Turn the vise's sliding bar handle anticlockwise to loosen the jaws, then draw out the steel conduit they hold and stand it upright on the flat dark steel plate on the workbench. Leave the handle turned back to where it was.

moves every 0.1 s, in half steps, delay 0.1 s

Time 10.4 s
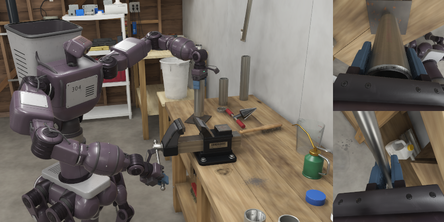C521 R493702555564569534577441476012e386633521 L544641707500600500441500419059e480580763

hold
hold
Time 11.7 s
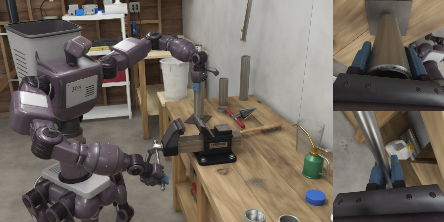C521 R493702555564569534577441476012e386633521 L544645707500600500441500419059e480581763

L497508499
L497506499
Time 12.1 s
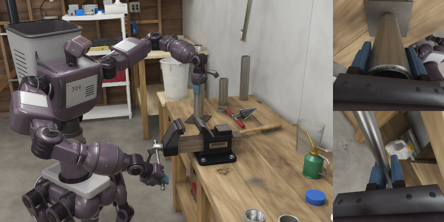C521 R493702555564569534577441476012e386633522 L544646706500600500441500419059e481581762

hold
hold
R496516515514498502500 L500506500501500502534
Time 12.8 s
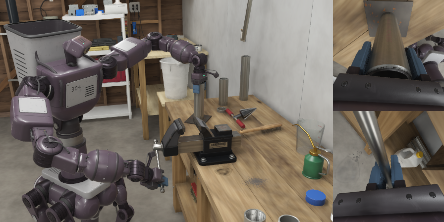C521 R491709564560559554580453462013e382654530 L544647706500600500441500419068e481581762

R486542590569502510500 L498496501
R485528593567500511500 L498476501
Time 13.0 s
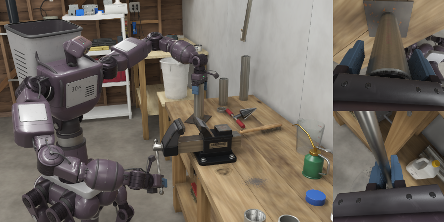C521 R490714573559545567581468451013e381665538 L544647706500600500441500419093e481581762

R486518590562500511500 L500456500
R490508573551502510500 L500434500
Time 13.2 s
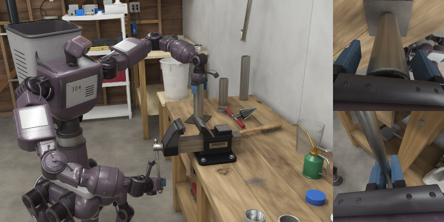C521 R488717583557529577582484445013e381673546 L544644706500600500441500419093e480580763

R494504553535502508540 L498420501
R497502528518500505540 L487416510
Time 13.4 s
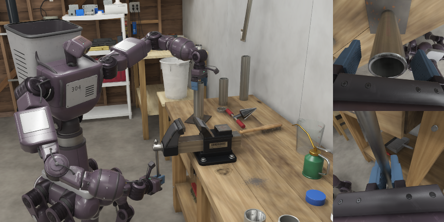C521 R487717591557516581582497443012e381677551 L544636706500600500441500419093e479579763

R501502511505500502540 L474424521
R501500502498500501540 L457438531
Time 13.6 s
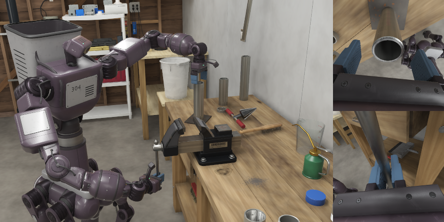C521 R487717593556512582582501443027e381678552 L542627708500600500441500419093e476577765

R499500498498500501536 L447452538
R499500498 L453466532e452488531
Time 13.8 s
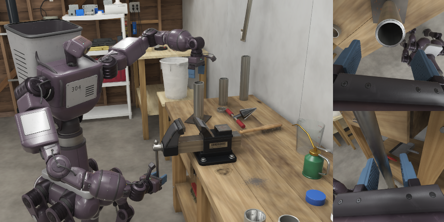C521 R487717593556513582582500443054e381678552 L537621712500600500441500419093e470574769

R497500497 L467478524
R487498482 L483490512
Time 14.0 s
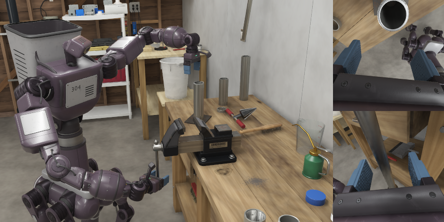C521 R487717593556513582582500443070e381678551 L532618715500600500441500419093e466574772

R474492462
R460490441
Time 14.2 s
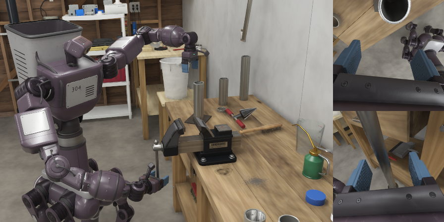C521 R485717590556513582582500443070e378677549 L531617716500600500441500419093e465574772

R453488431
R459488440
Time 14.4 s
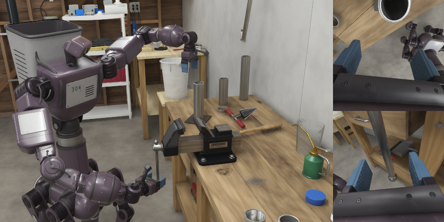C521 R480716583556513581582501443070e372676544 L531617716500600500441500419093e465574772

R470492459 L500498500
R486496478
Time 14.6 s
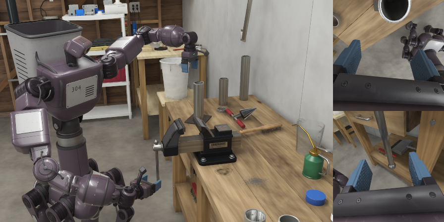C521 R476715577556513581582501443070e369675542 L531617716500600500441500419093e465574772

hold
hold
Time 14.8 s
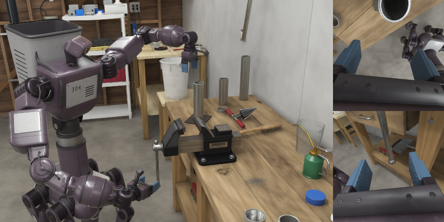C521 R475715576556513581582501443070e368675542 L531617716500600500441500419093e465574772

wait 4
L501502502
hold
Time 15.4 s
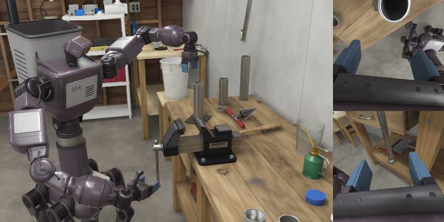C521 R475715576556513581582501443070e369675542 L531617716500600500441500419093e465574772

hold
hold
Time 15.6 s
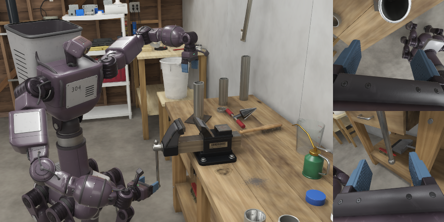C521 R475715576556513582582501443070e369675542 L531617716500600500441500419093e465574772

hold
hold
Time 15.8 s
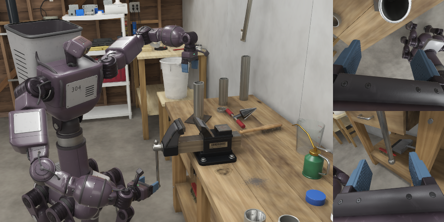C521 R475715576556513582582501443070e369675542 L531617716500600500441500419093e465574772

hold
hold
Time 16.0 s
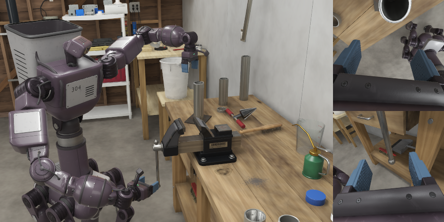C521 R475715576556513582582501443070e369675542 L531617716500600500441500419093e465574772

hold
hold
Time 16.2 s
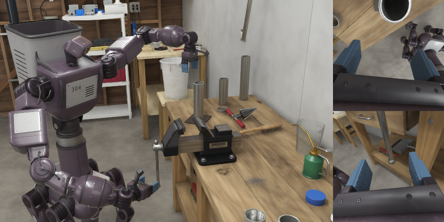C521 R475715576556513582582501443070e369675542 L531617716500600500441500419093e465574772

done
